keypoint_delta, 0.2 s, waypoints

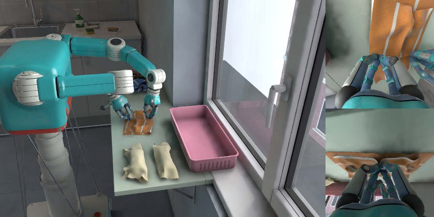R -177 739 1302, 43 90 1, 60 -30 74, 0, tips 0 -5 123, 7 0 123, 0 8 124, -7 0 126. L -75 731 1302, -19 98 -1, -66 -13 -74, 0, tips 0 6 124, 8 0 124, 0 -6 124, -8 0 125. Base. Camera 768, 0 47 88, 100 1 0

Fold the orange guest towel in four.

R501505500494504492507497510t500481500i515500499m500514499r485500497 L500500501500500498500500498t500494497i493500496m500508496r508500495 B500500500
